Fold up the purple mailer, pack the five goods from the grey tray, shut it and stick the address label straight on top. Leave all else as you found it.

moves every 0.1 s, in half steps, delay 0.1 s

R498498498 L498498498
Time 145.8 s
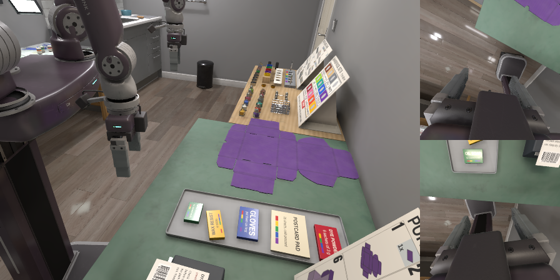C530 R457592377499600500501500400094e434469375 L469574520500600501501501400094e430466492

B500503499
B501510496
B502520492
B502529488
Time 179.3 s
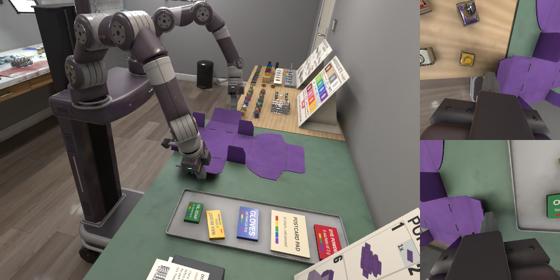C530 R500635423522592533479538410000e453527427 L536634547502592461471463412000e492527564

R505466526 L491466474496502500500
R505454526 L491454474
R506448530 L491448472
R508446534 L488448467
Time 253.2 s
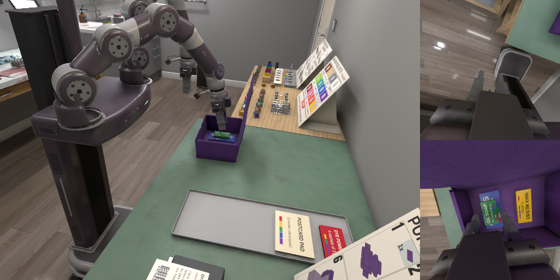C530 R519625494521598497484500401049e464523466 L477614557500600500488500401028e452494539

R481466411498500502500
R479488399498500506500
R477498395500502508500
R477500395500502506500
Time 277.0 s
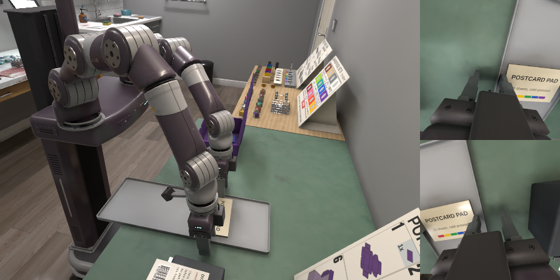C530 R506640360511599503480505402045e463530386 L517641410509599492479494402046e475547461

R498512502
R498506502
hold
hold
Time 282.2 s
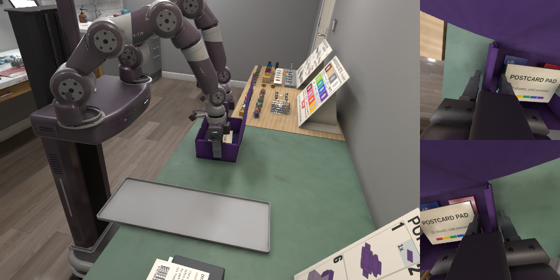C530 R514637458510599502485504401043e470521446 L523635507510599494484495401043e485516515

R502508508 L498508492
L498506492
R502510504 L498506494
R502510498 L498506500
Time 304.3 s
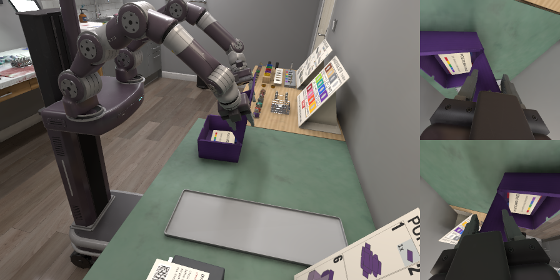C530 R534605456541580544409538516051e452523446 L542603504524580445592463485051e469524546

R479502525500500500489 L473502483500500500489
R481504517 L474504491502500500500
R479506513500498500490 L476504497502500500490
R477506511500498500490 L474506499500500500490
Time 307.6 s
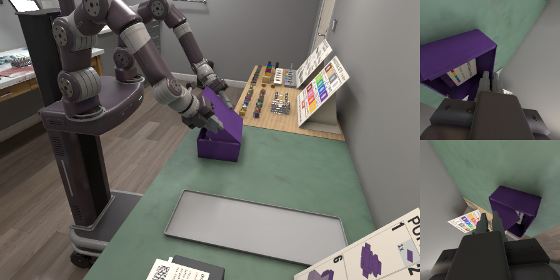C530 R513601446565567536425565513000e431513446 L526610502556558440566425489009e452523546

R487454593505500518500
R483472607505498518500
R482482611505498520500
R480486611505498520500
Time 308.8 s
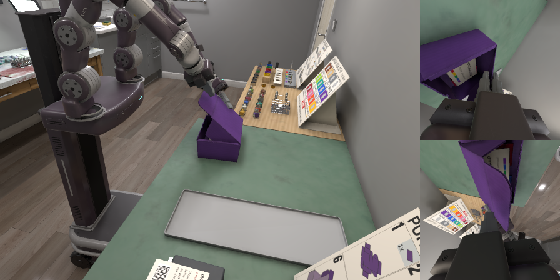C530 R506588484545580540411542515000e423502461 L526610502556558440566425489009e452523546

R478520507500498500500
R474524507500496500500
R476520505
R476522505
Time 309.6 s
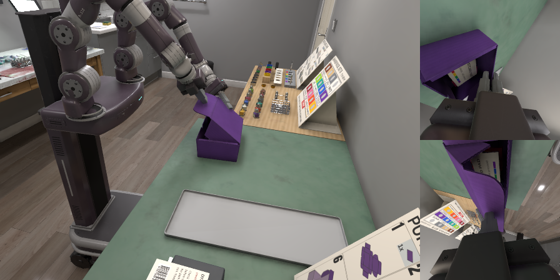C530 R499597486545580541411543514000e423504462 L526611502556557439565424489009e453524547

R498546500
R504542498
R510538497
R516534497
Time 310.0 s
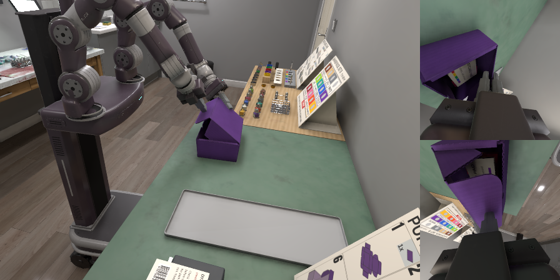C530 R500607486545580541411543513000e429510462 L526611502556556439565424489009e453524546

R522530497
R518526497 L496500500500500496500
R506526498 L490506499497502486500
R496528500 L484512501497502480500
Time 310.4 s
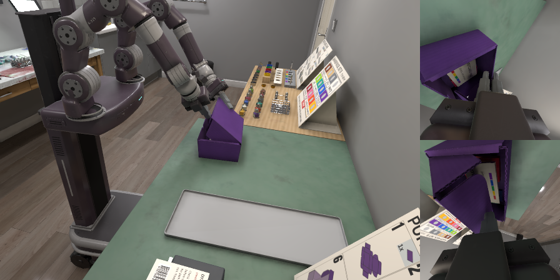C530 R504612485544580541410542513000e434513462 L526611502558556440564423490009e452524546

R494528502 L484514501497502478500
R494526502 L486514501497502478500
R496522500 L488514501497502480500
R496518500 L490514501497502482500
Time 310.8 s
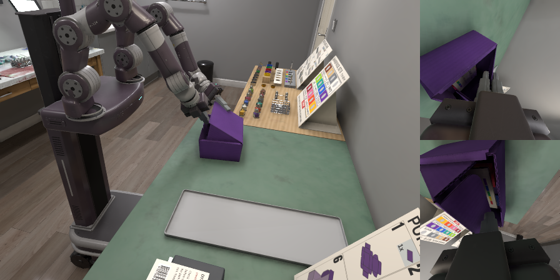C530 R503618485544580541410542513000e436516462 L524614503567543439549413492009e451530546

R496514500e504508500 L490512501499502486500e498530500
R500506502e508504502 L492510500500502492500e496522500
R500500502
hold
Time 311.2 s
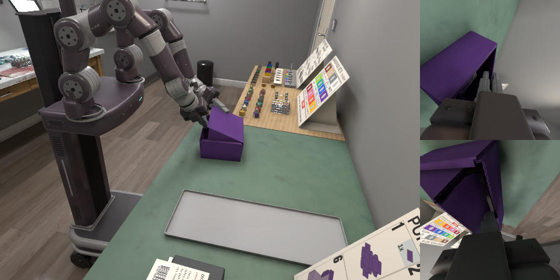C530 R502622486543580541410542513000e437518462 L524616503571534438538408494009e451536546

hold
R496488500
R490476501
R494452500500494498500
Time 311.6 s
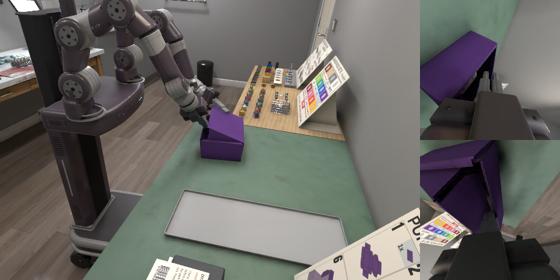C530 R501622486543580541410542513000e437518462 L524616503571534438538408494009e451536546

R500432498500490498500
R502428498
R506442498
R540476496
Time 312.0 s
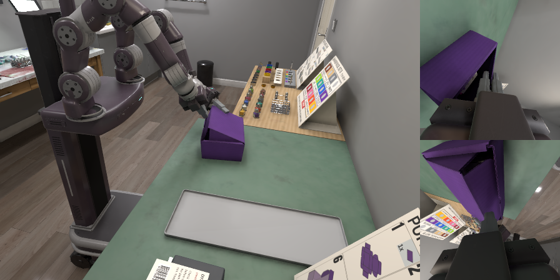C530 R501609485543580542410543510000e431510461 L523616502571534438538408494009e451536546

R570510492
R554522495
R518520497500500500500
R498512500
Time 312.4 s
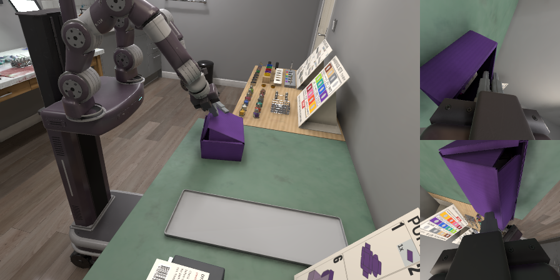C530 R512609484542580543410542509000e439513461 L523616502571534438538408494009e451536546

R494508500
hold
hold
hold
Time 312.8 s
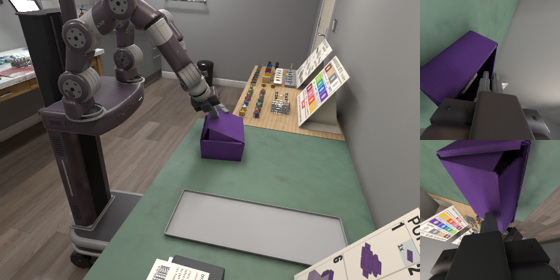C530 R511611484542580543410542509000e439514460 L523616503571533438538408494009e451536546

R496504500
R494508500
hold
hold
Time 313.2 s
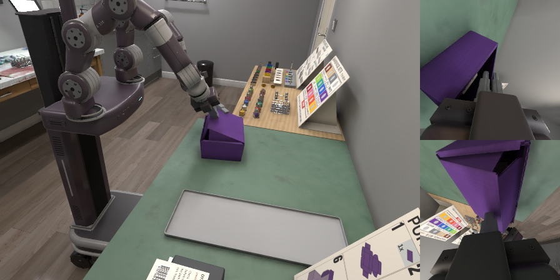C530 R511611484542580543410543509000e439514460 L523616503571533438537407494009e451536546

hold
R494506500 L498498500502500502514
R494508500 L498498502
L499498512
Re504502500 L501496526500500502500e493500516
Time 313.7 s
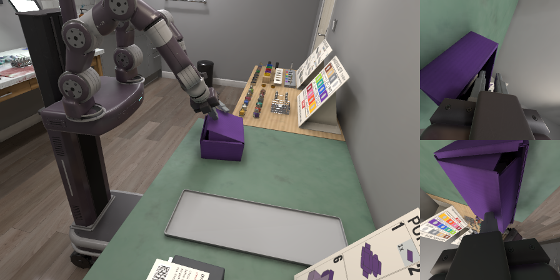C530 R511612484542580543410542509000e440514460 L523617503571534438538408493023e451536546

L504496548e494502530
L505496566500500504500e500496538
L503492562501498520500e494476532
R498504500e502498500 L502486548504496536500e493452520
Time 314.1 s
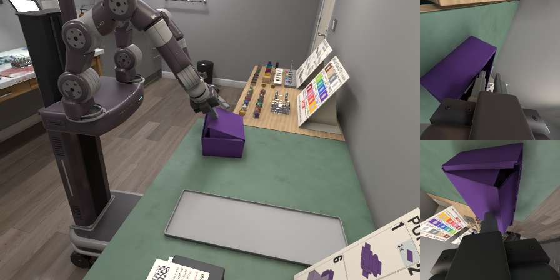C530 R511612484542580543410543509000e440514460 L524616514569536437541409493023e450536552

R494510500 L500480538506496542500
R490514501 L498478534506496544500
R490516501 L496478534506494544500
R490520501 L498478532506496540500
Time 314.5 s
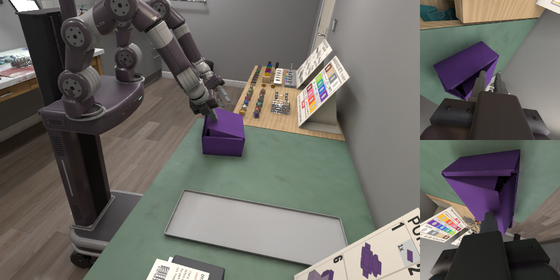C530 R510614484542580543410542509000e440515460 L524612523555559441568427491023e450525556

R492520500 L497488520503498526500
R492520500
R492518500 L498498498
R492516500
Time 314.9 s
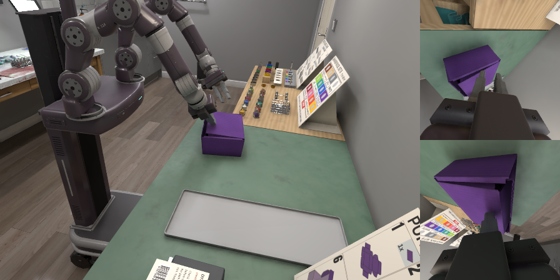C530 R509619485542580543410542509000e441517460 L524610526546568443579439491023e452519557

R494516500
R496514500
R496510500
R498508500
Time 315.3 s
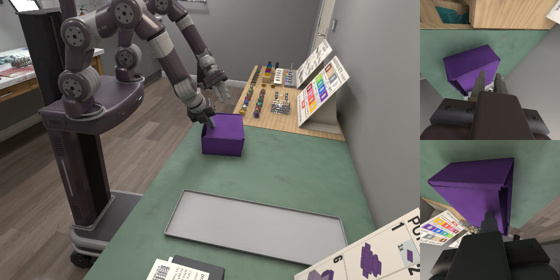C530 R508622485542580543410542509000e443520460 L524610526546568443579439491023e452519557

hold
hold
hold
R496466496500500494500 L498494500502502500500
R493430490497502486500 L498488500506504498513
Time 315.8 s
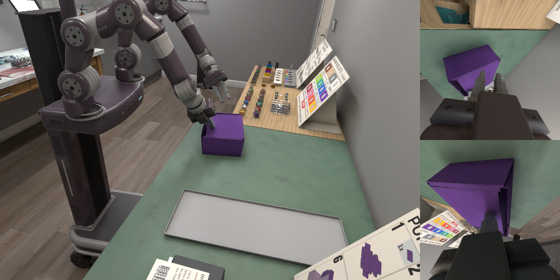C530 R508623485542580543410543509000e443520460 L523610526546568443579439491023e452519557

R486422471487504483500 L496486498518516495500
R481436447475508485530 L496488498528530493500
R478462429472512491500 L498492498532534492500
R476484419470514496500 L502494498534534492500
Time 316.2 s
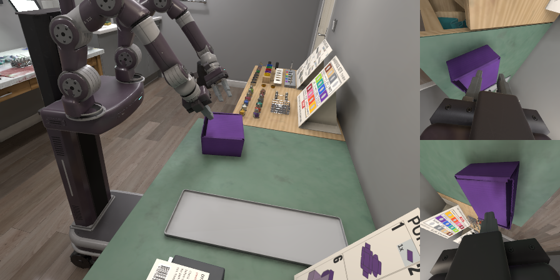C530 R506609478552578533416553507006e430511460 L523608526542574447574439473036e451516556

R476494413470514500500 L502494496534534490500
R471496411470514502500 L500496496534534490500
R472498413468516502500 L502496494534536492500
R472498413468516504500 L502496496534534492500
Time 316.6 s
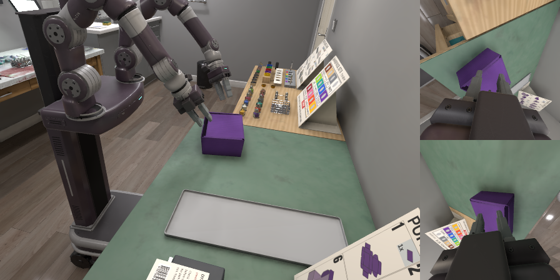C530 R500607457556583507417556503030e421507459 L524607525534585459556447437036e453513552

R472498413468516504500 L502498496534534490500
R472498413468516504500 L504500496534534490500
R471498411470516502500 L504500496534534490500
R471500411470516502500 L504498496536534492500
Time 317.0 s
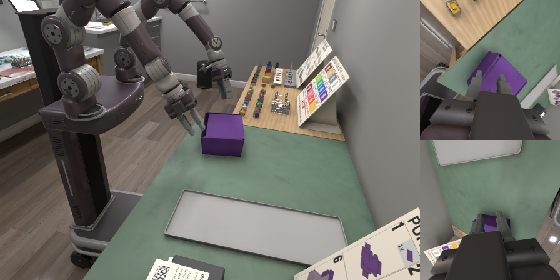C530 R495606441554583485416555500030e419506458 L525607525531591472536461415036e453513549

R472498413472516497500 L504500496536534492500
R472496413474516495500e486520493 L504500496534534490500
R472496413476516493500e495514488 L504500496534536490500
R472496413479514489500e501512482 L506500498532532492500
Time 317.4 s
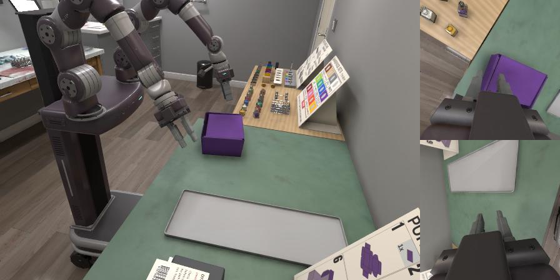C530 R489607422552577463417555498030e416509456 L526608524532594489510485402036e454513544

R472498413483514487500e501514480 L504500498520518495500e501504490
R472498413485514485500e505514476 L500498500506506498500
R472496413487514481500e508510470
R472496415491514478500e514508459
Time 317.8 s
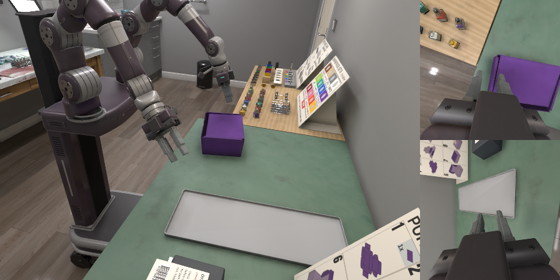C530 R483607400555565447423564500030e416513449 L527608523534594498494500400036e454514542

R472496415495512476500e513510449
R472498413499512472500e509514443 L498500500
R470498413500510470500e501522442
R470496415502508468500e493526438
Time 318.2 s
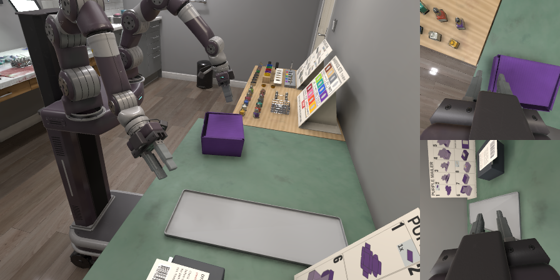C530 R478607383560555442435576504030e418515441 L527608523534594498494500400036e454513542

R470496415504506466500
R470496413504502464500
R472496413504498464500
R472496415506494462500
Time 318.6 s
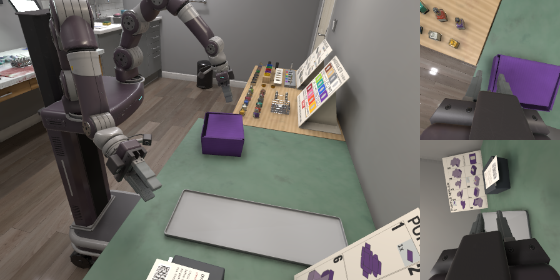C530 R473607364570541441456589509030e416522426 L527608523534594498494500400036e454513542

R470496415504488462500
R472498415502482464500
R480506417500474468500
R494518420496468470500
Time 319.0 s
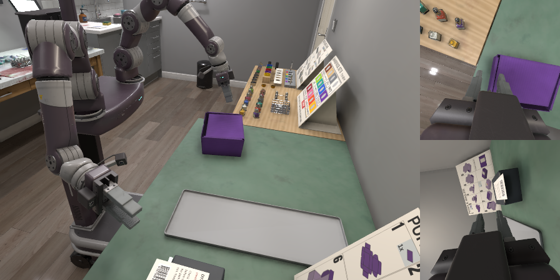C530 R467607343585519452484598510030e408539403 L527608523534594498494500400036e454513542

R517536437491466478500
R532546458487470487500
R523530481490482493500
hold
